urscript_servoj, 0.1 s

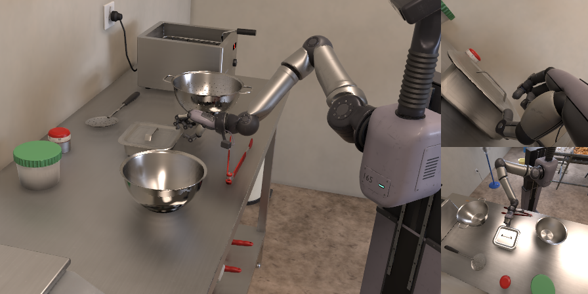R joints 40 123 101 128 -19 56 -46, 360 -540 61, 50 -50 -71, 50 -50 71, 10, tips 14 24 91, 14 56 92, 5 36 62, -8 34 55. Torso joints 732. Camera 1123 830 765, -50 -75 -43, -85 53 6
servoj([0.7035, 2.1468, 1.7674, 2.2289, -0.3289, 0.9841, -0.8028])
rq_move(224)
set_thumb([0.014, 0.024, 0.091])
set_index([0.014, 0.056, 0.092])
set_middle([0.005, 0.036, 0.062])
set_ring([-0.008, 0.034, 0.055])
set_torso([0.732])

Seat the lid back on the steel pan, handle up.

servoj([0.7041, 2.1484, 1.7660, 2.2334, -0.3295, 0.9863, -0.8029])
rq_move(221)
set_thumb([0.014, 0.023, 0.091])
